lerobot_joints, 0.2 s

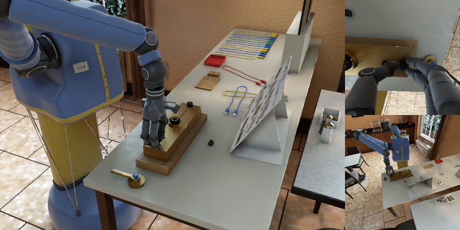R joints 134 27 -128 116 -60 28 -114, 682 -123 108, 0 -1 -100, 29 -96 1, 13, tips 0 -18 176, 15 17 178, -15 18 178. Torso joints 486. Base. Camera 1393 -814 816, -58 63 -52, 74 67 -1
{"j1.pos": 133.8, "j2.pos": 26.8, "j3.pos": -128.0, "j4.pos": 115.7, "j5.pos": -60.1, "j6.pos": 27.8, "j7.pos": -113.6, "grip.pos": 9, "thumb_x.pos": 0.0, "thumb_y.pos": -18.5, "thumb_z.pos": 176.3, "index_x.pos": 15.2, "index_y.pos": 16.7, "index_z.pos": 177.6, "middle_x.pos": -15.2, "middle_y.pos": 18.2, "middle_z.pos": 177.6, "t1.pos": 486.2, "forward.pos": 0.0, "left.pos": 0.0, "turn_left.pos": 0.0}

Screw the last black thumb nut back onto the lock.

{"j1.pos": 132.2, "j2.pos": 27.7, "j3.pos": -125.8, "j4.pos": 115.5, "j5.pos": -62.4, "j6.pos": 27.0, "j7.pos": -89.7, "grip.pos": 0, "thumb_x.pos": 0.0, "thumb_y.pos": -11.3, "thumb_z.pos": 172.9, "index_x.pos": 15.2, "index_y.pos": 13.4, "index_z.pos": 176.2, "middle_x.pos": -15.2, "middle_y.pos": 12.8, "middle_z.pos": 176.1, "t1.pos": 486.8, "forward.pos": 0.0, "left.pos": -0.1, "turn_left.pos": 0.0}
